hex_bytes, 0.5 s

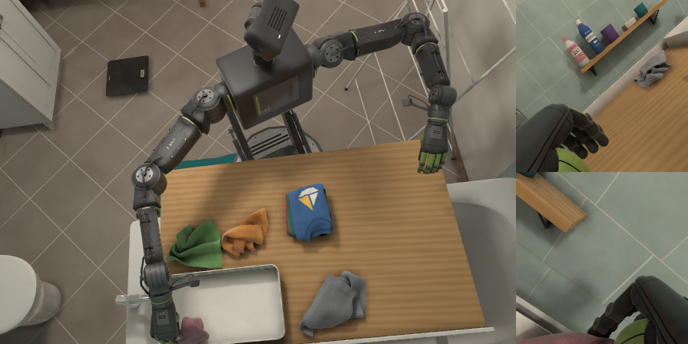R -375 1253 -4, 3 95 -30, 8 -31 -95, 2, tips 8 34 123, 21 48 125, 7 54 127, -13 48 122, -28 49 109. L 400 1263 520, -10 90 -42, 20 44 88, 45, tips 15 -17 124, 21 -77 125, 4 -77 125, -12 -77 122, -27 -79 110. Base. Camera 2248, -10 92 38, 99 11 0

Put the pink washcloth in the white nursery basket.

7F67EC87C7D08097FBFF4800800800800800800800800800800800800800800800800800800800800800872800800800800800800800800800800800800800800800800800800
